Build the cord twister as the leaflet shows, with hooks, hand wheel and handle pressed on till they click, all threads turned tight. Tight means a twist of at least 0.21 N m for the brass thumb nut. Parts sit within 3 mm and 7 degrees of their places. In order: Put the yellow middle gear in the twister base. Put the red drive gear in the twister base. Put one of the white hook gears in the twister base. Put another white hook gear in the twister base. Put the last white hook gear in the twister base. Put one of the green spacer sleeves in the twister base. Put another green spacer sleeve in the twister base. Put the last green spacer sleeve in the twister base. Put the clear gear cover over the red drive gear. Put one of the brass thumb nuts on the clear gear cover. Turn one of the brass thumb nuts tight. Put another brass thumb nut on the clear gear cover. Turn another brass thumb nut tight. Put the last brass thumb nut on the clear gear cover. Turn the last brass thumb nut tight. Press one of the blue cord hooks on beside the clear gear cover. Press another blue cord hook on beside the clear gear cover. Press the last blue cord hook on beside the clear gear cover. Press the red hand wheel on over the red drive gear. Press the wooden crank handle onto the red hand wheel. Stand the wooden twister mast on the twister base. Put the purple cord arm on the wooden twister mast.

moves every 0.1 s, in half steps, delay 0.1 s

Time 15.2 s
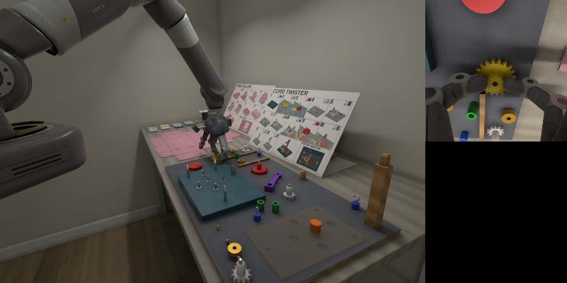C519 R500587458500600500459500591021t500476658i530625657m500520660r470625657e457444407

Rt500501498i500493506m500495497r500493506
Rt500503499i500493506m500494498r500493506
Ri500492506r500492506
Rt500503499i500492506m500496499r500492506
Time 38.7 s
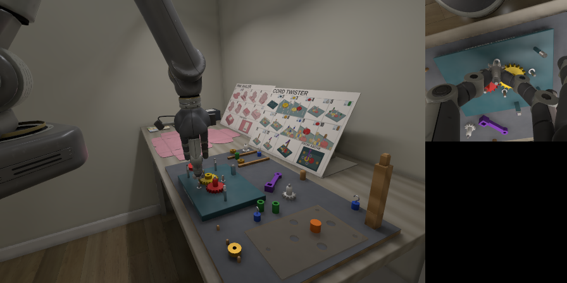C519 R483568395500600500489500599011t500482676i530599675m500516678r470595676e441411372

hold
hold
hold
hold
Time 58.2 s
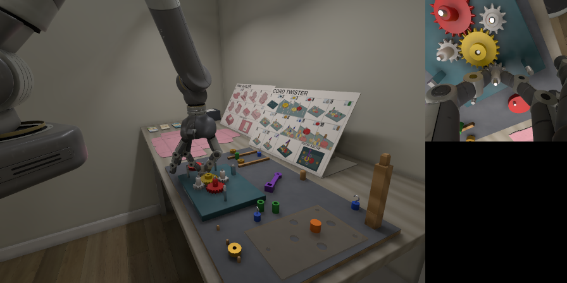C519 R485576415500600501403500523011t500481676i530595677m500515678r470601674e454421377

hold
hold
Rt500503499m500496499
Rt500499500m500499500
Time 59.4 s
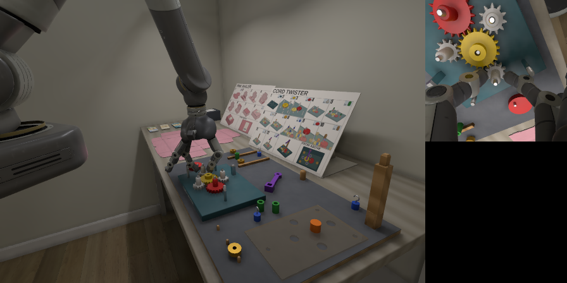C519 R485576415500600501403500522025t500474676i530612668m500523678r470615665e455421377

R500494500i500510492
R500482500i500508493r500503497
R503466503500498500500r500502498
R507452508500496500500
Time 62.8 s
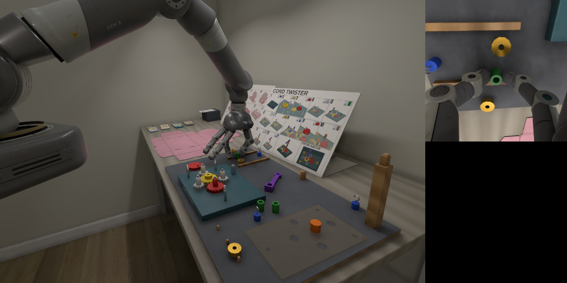C519 R519583456493600497406493467016t500479676i530621660m500518679r470624657e475456394

Rt500506498i500497502m500491496r500494505
Ri500494505r500493506
R500492500i500493505r500492506
R500484500i500495504r500492506
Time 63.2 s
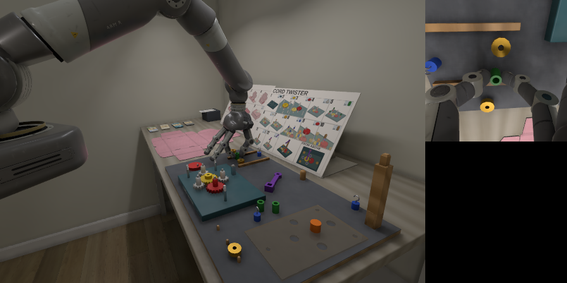C519 R518583456493600498406493467013t500480676i530614666m500517678r470619662e475456394

R497472497500504500500i500496503r500492506
R496464493500510500500i500494504r500492505
R492466488500520500500i500497502r500492505
R486474481500528500500r500492505
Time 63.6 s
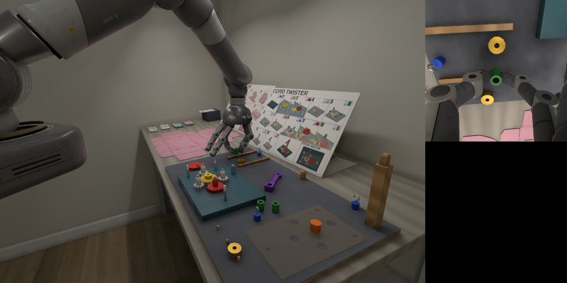C519 R518577454493600498404493473013t500480676i530608670m500517677r470609668e474451392

R483482478500534500500i500499501r500492505
R483488476500536500500i500498501r500492504
R484490473498538501500i500499501r500492504
R484490473498538501500
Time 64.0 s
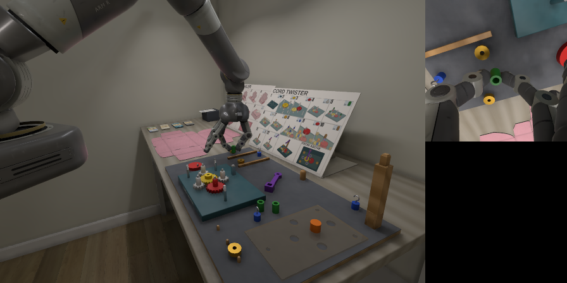C519 R514573449493600500400493499013t500480676i530606671m500517677r470599674e471444389

R483488476501536502500i500499500r500496502
R482488474501536502500i500500499
R482490474500536500500i500499500
R483490476500536500500i500496502m500492498
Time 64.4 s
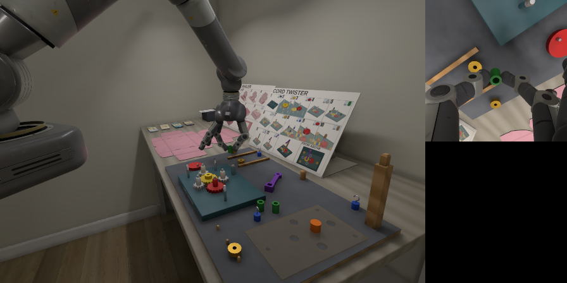C519 R511571444493600502404493527013t500480676i530605671m500517677r470595676e467438386

R483488476498538501500i500493504
R482488474498538501500
R482490474500536500500
R483490476500536500500
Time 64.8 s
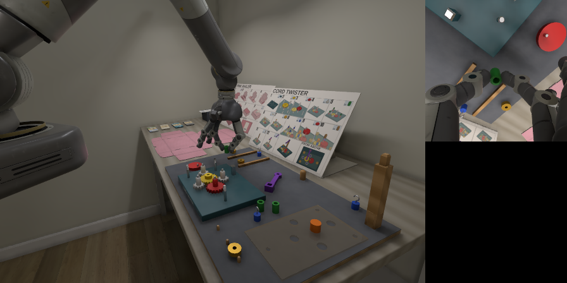C519 R507568438494600503416493554013t500480676i530599675m500517678r470595676e463431384

R482490474500538500500
R482488474500538500500
R483488476500536500500
R483490476501536502500
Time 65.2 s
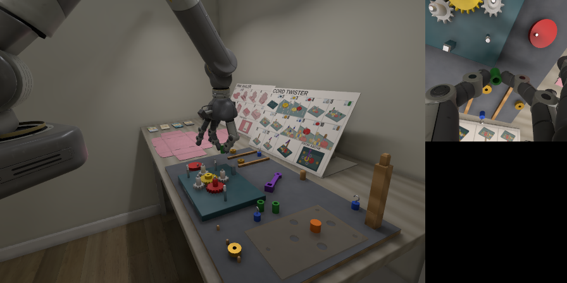C519 R503566433496600505435493576013t500480676i530599675m500517678r470595676e458426382

R483490476499536502500
R482490474498536501500
R482488474500536500500
R483488476500536500500
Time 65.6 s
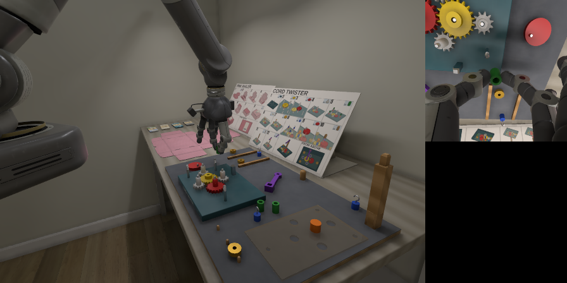C519 R499564427497600506459493591013t500480676i530599675m500517678r470595676e453421380

R485492477500532500500
R487496483500528500500
R490504488498520501500
R494512493498510501500
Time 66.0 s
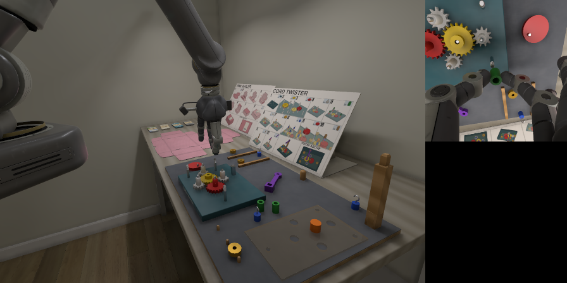C519 R496562423499600507481493598013t500480676i530599675m500517678r470595676e448417379

R499510496500504500500
hold
hold
hold
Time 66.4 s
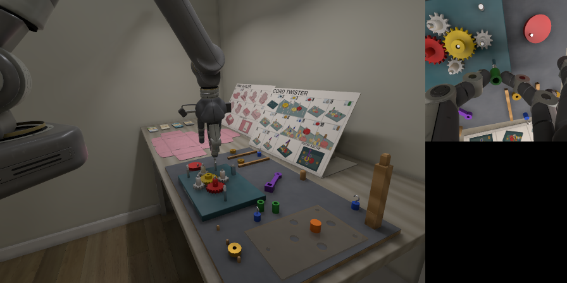C519 R496564422499600507485493599013t500480676i530599675m500517678r470595676e448418380

hold
R500500500
R500504500
R500512500502500499500
R500516500
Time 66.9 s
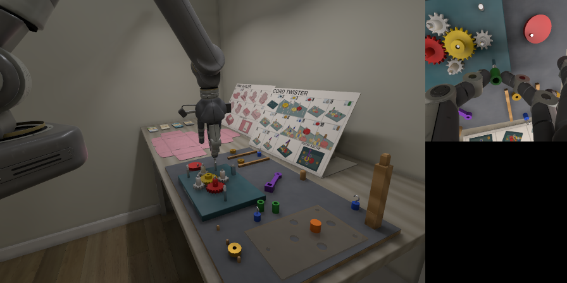C519 R496565422499600507484493599013t500480676i530599675m500517678r470595676e448418380

R500514500
R500514500
R500516500
R500520500
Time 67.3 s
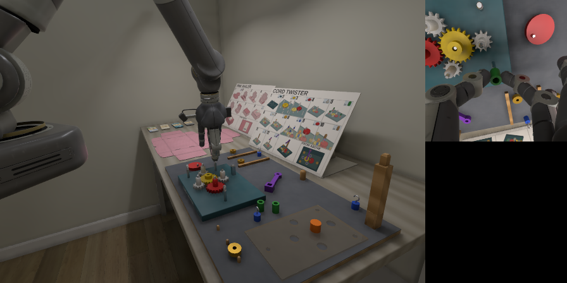C519 R496568422499600507484493598013t500480676i530599675m500517678r470595676e450419380

R500524500
R500528500
R500530500
R500528500
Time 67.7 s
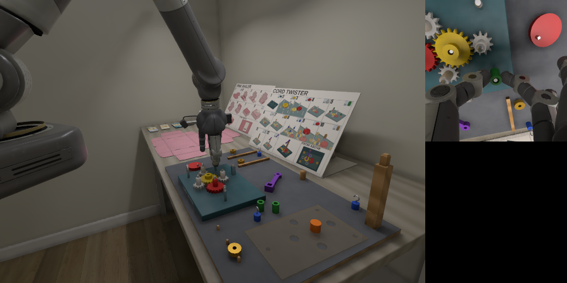C519 R496574422499600507484493598013t500480676i530599675m500516678r470595676e453422382

R500526500
R500518500
hold
R500500500
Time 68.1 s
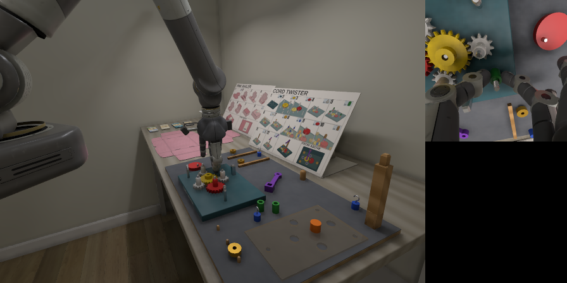C519 R496579422499600507484493598013t500480676i530599675m500516678r470595676e456425384

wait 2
Rt500503499m500496498
Rt500499500m500499500
Rt500498500m500501500
Rt500497500m500503500
Rt500496500m500504500
Rt500495500i500507496m500507500r500509496
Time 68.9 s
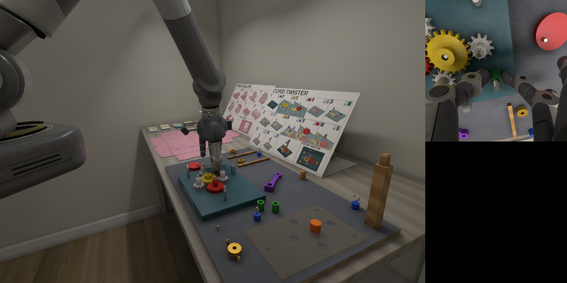C519 R496578422499600507484493598017t500478676i530599675m500518678r470595676e456425384

Rt500497500i500515491m500505500r500519490
Rt500498500i500520487r500519489
Rr500515490
Ri500510492r500510492
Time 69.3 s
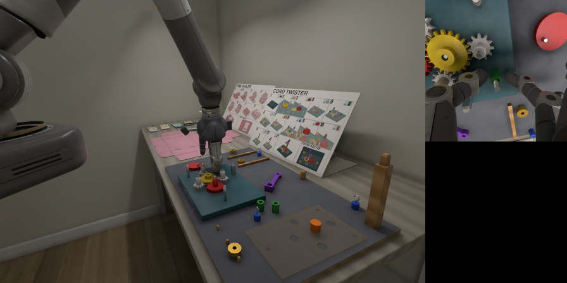C519 R496579422499600507484493598026t500474676i530612667m500524678r470610668e456425384

R500494500i500507494r500510492
R500486500r500507494
R500470500i500503497
R499454498
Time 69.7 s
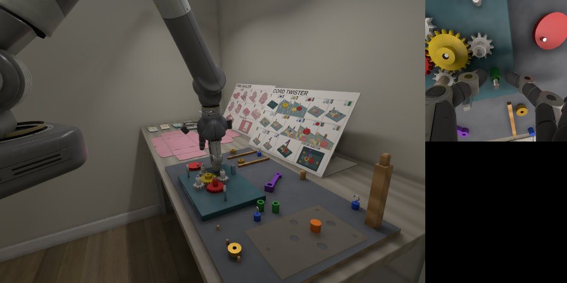C519 R496577422499600507484492598027t500474676i530623658m500524678r470623658e455425384

R504440493500504500500i500501499r500503497e464468483
R511432482500508500500i500504496
R522440467498514501500
R534460446496522501500i500504497
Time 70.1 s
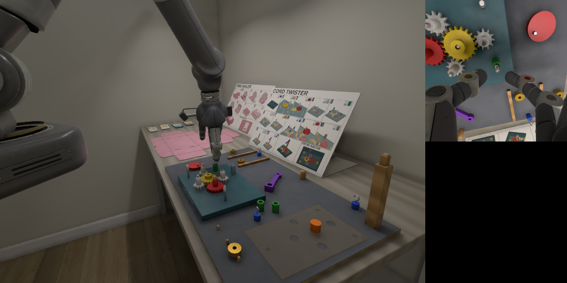C519 R497565420500600508487492599027t500474676i530622659m500524678r470622659e448418379

R545484433496530501500
R551502425496534501500i500502498
R556518419496536501500
R557528417498536501500
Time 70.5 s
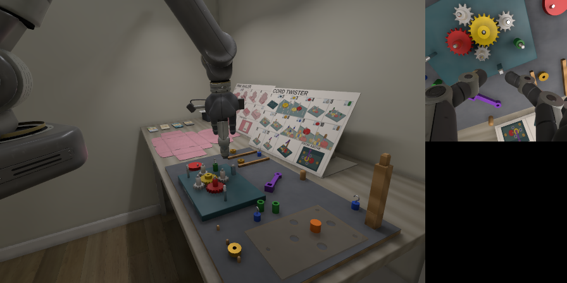C519 R506560406501600505508495600027t500474676i530625657m500524678r470622659e448416374

R555534417498536501500
R553536418496534501500
R554536420496534501500
R554536420496536501500
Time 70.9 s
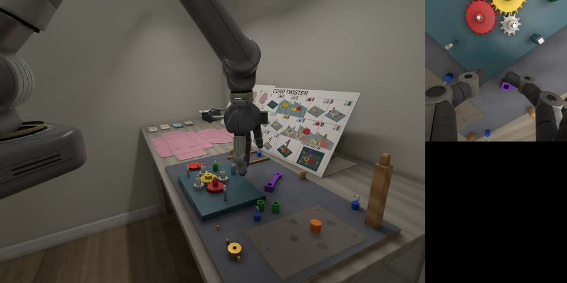C519 R519567388501600503535497594027t500474676i530625657m500524678r470622659e457421371

R550532423496532501500
R542528436498528499500
R534522451498522499500
R523514466498514501500
